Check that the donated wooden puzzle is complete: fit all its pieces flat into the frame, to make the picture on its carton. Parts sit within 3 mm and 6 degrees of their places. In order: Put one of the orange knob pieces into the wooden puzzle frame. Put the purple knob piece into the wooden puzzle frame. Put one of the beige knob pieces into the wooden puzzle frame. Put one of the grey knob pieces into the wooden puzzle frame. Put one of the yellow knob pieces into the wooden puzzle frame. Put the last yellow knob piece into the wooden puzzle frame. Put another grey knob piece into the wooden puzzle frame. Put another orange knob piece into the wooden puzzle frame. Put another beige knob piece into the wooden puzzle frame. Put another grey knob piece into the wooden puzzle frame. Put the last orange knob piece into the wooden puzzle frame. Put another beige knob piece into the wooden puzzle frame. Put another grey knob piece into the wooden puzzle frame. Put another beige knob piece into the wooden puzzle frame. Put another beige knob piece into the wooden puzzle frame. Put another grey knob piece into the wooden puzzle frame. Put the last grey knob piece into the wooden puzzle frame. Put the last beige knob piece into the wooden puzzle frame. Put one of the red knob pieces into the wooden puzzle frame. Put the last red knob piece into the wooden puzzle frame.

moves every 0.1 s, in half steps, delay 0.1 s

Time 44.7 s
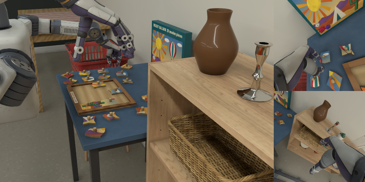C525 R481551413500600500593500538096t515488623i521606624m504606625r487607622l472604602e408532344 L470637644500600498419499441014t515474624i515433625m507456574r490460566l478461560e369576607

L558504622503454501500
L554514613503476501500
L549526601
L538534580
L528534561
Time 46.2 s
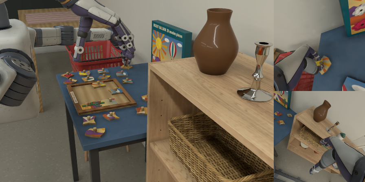C525 R481551413500600500593500538096t515488623i521606624m504606625r487607622l472604602e408532344 L485649676500600500438500421007t515468624i515436625m507456574r490460566l478461560e412587600

Lt500496500i500504500
Lt500496500i500504500
L500500500i500504500
Lt500497499i500503499
L500498500t501493497i501506497m500500498r500499498l500499498
L500488500t501491497i501507497m500500497r500500497l501500497
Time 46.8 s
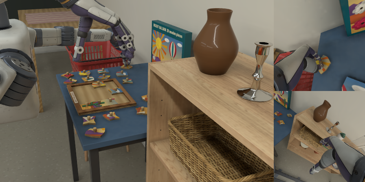C525 R481551413500600500593500538096t515488623i521606624m504606625r487607622l472604602e408532344 L485649676500600500438500421001t515465625i516441625m507456574r490460566l478461560e413587599

L498474497i501508498m500500497l501499497
L492458481m500500497r500500497l501499497
L485450459m500500497r500500497e416468533
L476454430m500500497r500500497l500500498e394464536
L467462409
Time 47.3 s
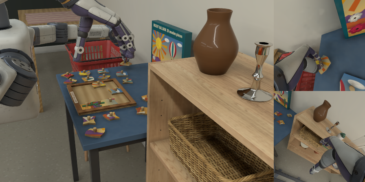C525 R481551413500600500593500538096t515488623i521606624m504606625r487607622l472604602e408532344 L483642672500600500438500421001t515464624i516441625m507456569r491460561l479460555e404584603

L464472394500502500500m500500497r499500497l500500498
L459482379498508501500
L455494365498516501500m500500497r500499498l500499498
L452500357498530501500
L452502357498540501500m500499498l500499499
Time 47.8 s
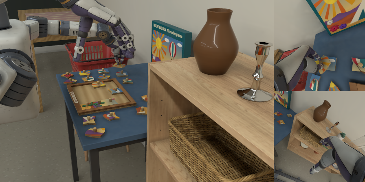C525 R481551413500600500593500538096t515488623i521606624m504606625r487607622l472604602e408532344 L474637644500600501434501425001t515464624i516441625m507456565r490459557l478459552e379578607

L452500357498546501500m500499498r499499499l500499499
L451500355497546499500
L453500354497548499500
L452504357497546502500r500498499
L456508366497544502500
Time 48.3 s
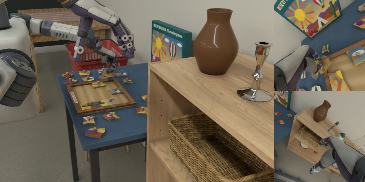C525 R481551413500600500593500538096t515488623i521606624m504606625r487607622l472604602e408532344 L463637610501600501411501454001t515464624i516441625m507455563r490458556l478458551e360575605

L461516382498540501500
L473528415498530501500
L484534446498518501500
L492532474
L497522492
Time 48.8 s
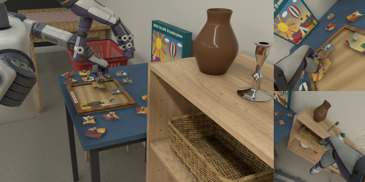C525 R481551413500600500593500538096t515488623i521606624m504606625r487607622l472604602e408532344 L456642589500600501403500477001t515464624i516441625m507455563r490457556l478458551e354573603

hold
hold
hold
L502502499500502500500
L502504499500504500500
L500510500
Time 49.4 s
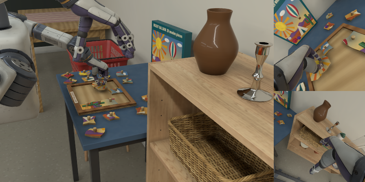C525 R481551413500600500593500538096t515488623i521606624m504606625r487607622l472604602e408532344 L456644588500600500403500477001t515464624i516441625m507455563r490457556l478458551e354574603

L498514501
L499516506
L500512507
L502510506
L501508502
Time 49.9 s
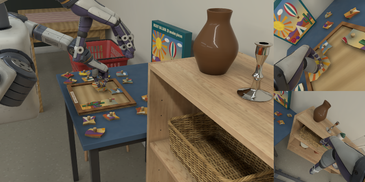C525 R481551413500600500593500538096t515488623i521606624m504606625r487607622l472604602e408532344 L456647589499600500402499478001t515464624i516441625m507455563r490457556l478458551e355574604

L500506500
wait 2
L500502500t501496499i501504499
L500500500t501500500i500500501
Lt500502500i500498500
Lt500504500i499496499
L500498500t500508500i499492499m500500502r500501502l500501501
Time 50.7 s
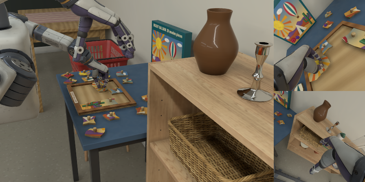C525 R481551413500600500593500538096t515488623i521606624m504606625r487607622l472604602e408532344 L456648589500600500402500479004t515466624i516439626m507455563r490457556l478458551e355574604

L500494500i499493500m500503504r500504503l501502505
L500480500i500497500m499501505r500501505l500501503
L502468503m499501507r500501504l501502503
L508456519500496500500m500500506r500499505l501502503
L517456541500490500500m500500505
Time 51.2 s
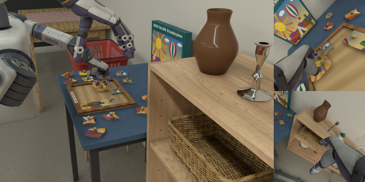C525 R481551413500600500593500538096t515488623i521606624m504606625r487607622l472604602e408532344 L456644589500600500402500478013t515473624i515433625m506457570r490459561l478461555e354574603

L532464579500482500500r500500503
L546476611500476500500m500499502r500500502l500500502
L555486631500472500500
L557494635500472500500m500500501r500501501e558508515
L556500633500472500500r500501501l500499501
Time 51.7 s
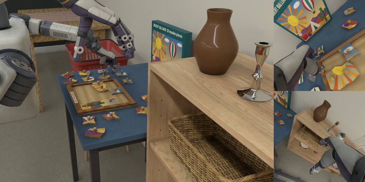C525 R481551413500600500593500538096t515488623i521606624m504606625r487607622l472604602e408532344 L465637612500600500407499462014t515473624i515433625m507456574r490459565l479462559e359575605

L556502633502470499500
L550518625502472499500
L547530615502474499500
L534538585502482499500
L523534557503488501500
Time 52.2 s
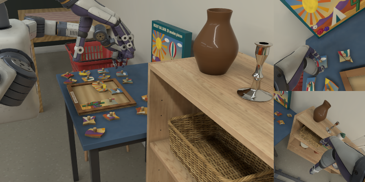C525 R481551413500600500593500538096t515488623i521606624m504606625r487607622l472604602e408532344 L477640641500600499418499443014t515473624i515433625m506457574r490460566l478461560e376578607

L510524527503494501500
hold
hold
hold
L500516500t500495500i500504500
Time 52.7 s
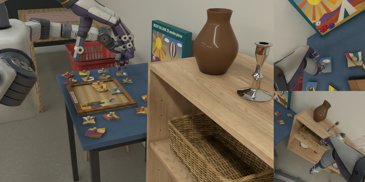C525 R481551413500600500593500538096t515488623i521606624m504606625r487607622l472604602e408532344 L479644646500600500420499440014t515473624i515433625m506457574r490460566l478461560e382580607

L500530500
L500534500t500495500i500504500
L501522502t500496500i500504500
L500510500t500496500i500504500
Lt500496500i501505500
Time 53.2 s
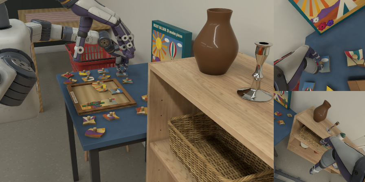C525 R481551413500600500593500538096t515488623i521606624m504606625r487607622l472604602e408532344 L479649646500600500420500440004t515467624i515438625m506457574r490460566l478461560e382582607

Lt500496500i501505500
Lt500499500i500501500
Lt500495498i500505498m500500499r500500499l501500499
L500498500t501491497i501509497m500500497r500500497l501500497
L500488500
L501474497m500500497r500500497l501500497
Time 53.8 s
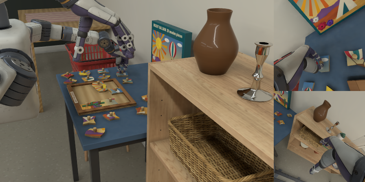C525 R481551413500600500593500538096t515488623i521606624m504606625r487607622l472604602e408532344 L479650646500600500420500440001t515465624i516441625m506456573r490460565l479461558e382582607

L501458480500498500500m500500497r500500497
L502450456500496500500m500500497r500500497l500500498
L505448413500494500500m500500497r500500497l500500498
L507456379500494500500e482480502
L508472359500492500500t501491497m500500497r500499497l500499498
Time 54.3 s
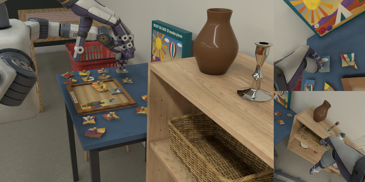C525 R481551413500600500593500538096t515488623i521606624m504606625r487607622l472604602e408532344 L479641638500600500421500438001t515465624i516441625m507456568r490460560l479461554e379580607

L506488353500490500500
L506500353498490501500m500500497l500499498
L506502353498492501500m500500497r499499499
L508502354498492501500
L509500353500492500500e569510493
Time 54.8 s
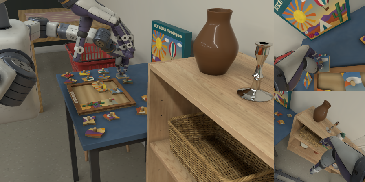C525 R481551413500600500593500538096t515488623i521606624m504606625r487607622l472604602e408532344 L481637604500600500426500433000t515464624i516441626m507456564r490459557l478459552e381579607

L508500354500492500500m500499499r500499499l500499499
L508500354501492502500
L506508362499492503500
L506514374498492501500
L504526407498494501500
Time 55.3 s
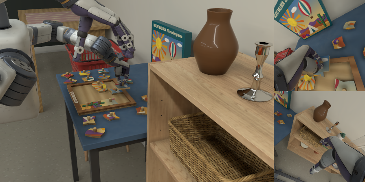C525 R481551413500600500593500538096t515488623i521606624m504606625r487607622l472604602e408532344 L483637570500600501431501428001t515464624i516441626m507455562r490458556l478458551e400584604

L503532438
L500532471e526516485
L501524490e510508493
Le503500498
L500506500
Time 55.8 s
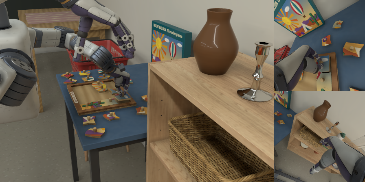C525 R481551413500600500593500538096t515488623i521606624m504606625r487607622l472604602e408532344 L484643556500600500433500426001t515464624i516441626m507455562r490458556l478458551e411589600

hold
hold
hold
L498500501500498500500
L497504499
L497510499
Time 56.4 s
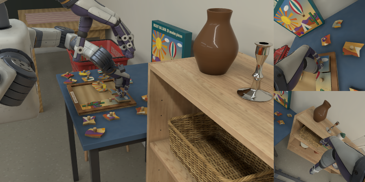C525 R481551413500600500593500538096t515488623i521606624m504606625r487607622l472604602e408532344 L484644557500600500433500425001t515464624i516441626m507455562r490458556l478458551e411589600

L499514498
L500514500
L500512500
L500510500
L500510500
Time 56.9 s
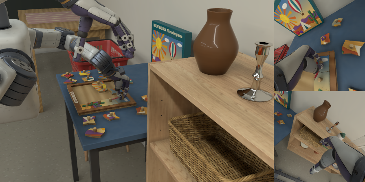C525 R481551413500600500593500538096t515488623i521606624m504606625r487607622l472604602e408532344 L483647556500600500433500425001t515464624i516441626m507455562r490458556l478458551e411591599

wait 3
L500502500t500494499i501507498r500499500
L500500500t500498499i500502499
Lt500501500i500499500r500501500
L500500500t500503500i499497500r500501500
L500498500t500505500i499495500
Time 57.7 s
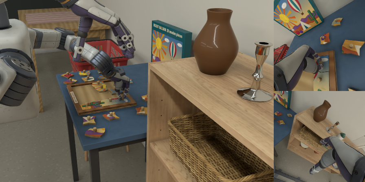C525 R481551413500600500593500538096t515488623i521606624m504606625r487607622l472604602e408532344 L483648556500600500434500425003t515466624i516440626m507455562r490458556l478458551e411591599

L500494500t500508500i499492500m500501505r500500503l500501504
L500482500t500506500i500494500m500501504r500501503l500501503
L502468499500502500500i500497500m500501507r500501507l501502505
L513458487500512500500l500500503
L531454470500526500500m499499504r500500504l500499503
